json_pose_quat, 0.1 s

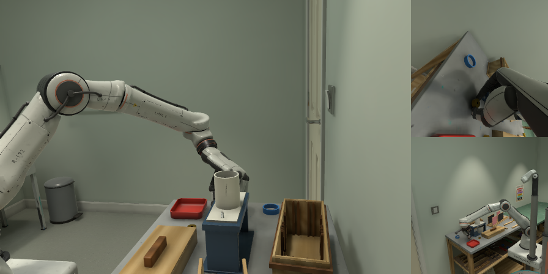R 568 349 841, -13 -40 -91, 95 -32 1, 11, tips 20 43 176, 23 87 177, 9 64 89, -15 60 80, -31 60 72. Camera 685 -520 1245, -18 96 -19, 98 17 -6
{"arm": {"position": [0.568, 0.349, 0.841], "rotation": [0.129, 0.792, 0.571, -0.174], "gripper": 0.011, "thumb": [0.020, 0.043, 0.176], "index": [0.023, 0.087, 0.177], "middle": [0.009, 0.064, 0.089], "ring": [-0.015, 0.060, 0.080], "little": [-0.031, 0.060, 0.072]}}

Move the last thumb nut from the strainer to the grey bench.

{"arm": {"position": [0.567, 0.348, 0.839], "rotation": [0.128, 0.792, 0.570, -0.175], "gripper": 0.020, "thumb": [0.021, 0.037, 0.177], "index": [0.022, 0.095, 0.178], "middle": [0.009, 0.065, 0.094], "ring": [-0.015, 0.058, 0.086], "little": [-0.031, 0.060, 0.076]}}
